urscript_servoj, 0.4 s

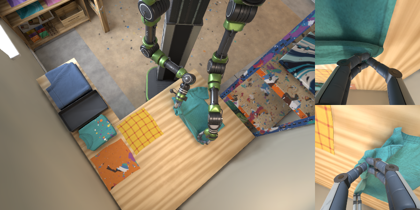R joints -47 -7 108 -53 -83 -100, 429 -25 103, 28 -5 -96, -81 53 -26, 0, tips 0 -6 145, 12 5 147, -12 5 146. L joints -5 15 76 -13 -46 -127, 665 141 58, 23 -33 -91, 83 55 0, 0, tips 0 7 145, 12 -4 147, -12 -3 146. Torso joints 705. Base. Camera 826 -263 1399, -30 7 -95, 1 100 7
servoj([-0.8189, -0.1279, 1.8863, -0.9258, -1.4516, -1.7519]) # right
rq_move(255) # right
set_thumb([0.000, -0.006, 0.145]) # right
set_index([0.012, 0.005, 0.147]) # right
set_middle([-0.012, 0.005, 0.146]) # right
servoj([-0.0933, 0.2600, 1.3224, -0.2311, -0.8108, -2.2160]) # left
rq_move(255) # left
set_thumb([0.000, 0.007, 0.145]) # left
set_index([0.012, -0.004, 0.147]) # left
set_middle([-0.012, -0.003, 0.146]) # left
set_torso([0.705])
set_base([0.000, 0.000, 0.0000])

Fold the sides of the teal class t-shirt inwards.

servoj([-0.7026, -0.1380, 1.9196, -0.8450, -1.3610, -1.9122]) # right
set_thumb([0.000, 0.020, 0.129]) # right
set_index([0.012, -0.017, 0.135]) # right
set_middle([-0.012, -0.014, 0.136]) # right
servoj([-0.1366, 0.3104, 1.2699, -0.3080, -0.8622, -2.1764]) # left
set_thumb([0.000, -0.018, 0.129]) # left
set_index([0.012, 0.017, 0.135]) # left
set_middle([-0.012, 0.017, 0.135]) # left
set_base([0.000, 0.000, 0.0001])
